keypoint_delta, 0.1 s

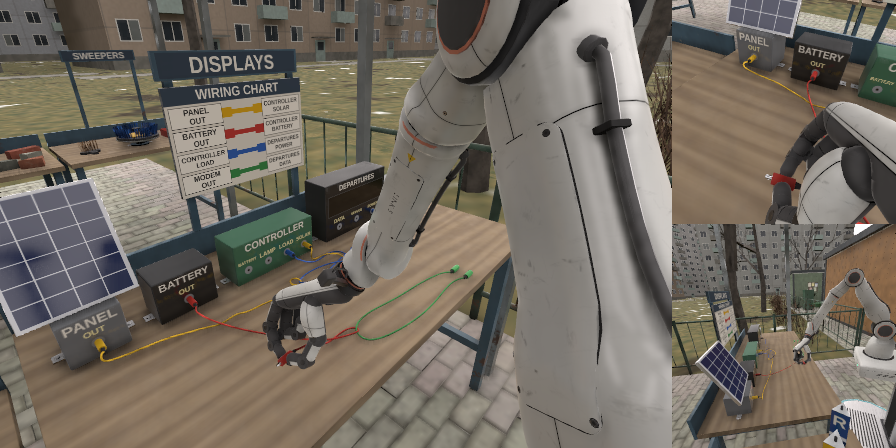R -99 532 487, -24 89 -40, -76 8 64, 1, tips 25 51 154, 26 81 156, 9 64 89, -14 61 80, -31 59 72. Base. Camera 594, 0 44 90, 100 1 0

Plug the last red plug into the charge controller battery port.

R497483533485494496497496494t501507498i501493497m500500500r500500500l501500500 B500500500
